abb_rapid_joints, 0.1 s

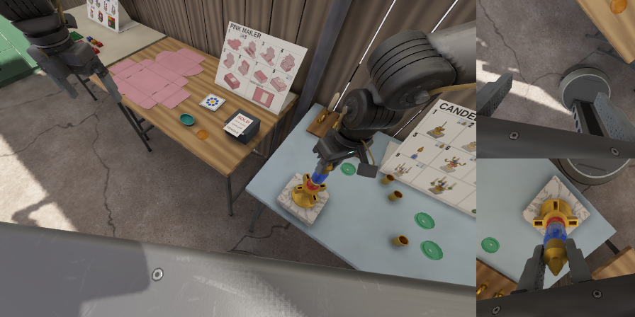R joints 114 27 -117 131 -65 7 166, 406 -194 239, 0 0 -100, -42 91 0, 27. L joints -37 134 36 108 -70 29 140, 474 421 364, 0 0 -100, 0 -100 0, 110. Torso joints 763. Base. Camera 120 9 686, 54 7 -84, 12 -99 0
T_ROB_R: MoveAbsJ [114.3,27.4,-116.8,131.3,-64.7,6.6,165.5], vmax, fine, tool0;
T_ROB_R: g_MoveTo 27.2;
T_ROB_L: MoveAbsJ [-36.6,133.7,36.5,107.6,-70.1,29.2,139.7], vmax, fine, tool0;
T_ROB_L: g_MoveTo 110.0;
Set_torso [763.4];
Set_base [0.0,0.0,0.0];

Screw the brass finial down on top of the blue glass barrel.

T_ROB_R: MoveAbsJ [114.5,27.2,-116.6,131.3,-64.8,6.9,165.7], vmax, fine, tool0;
T_ROB_R: g_MoveTo 0.1;
T_ROB_L: MoveAbsJ [-36.6,133.6,36.4,107.7,-70.1,29.1,139.6], vmax, fine, tool0;
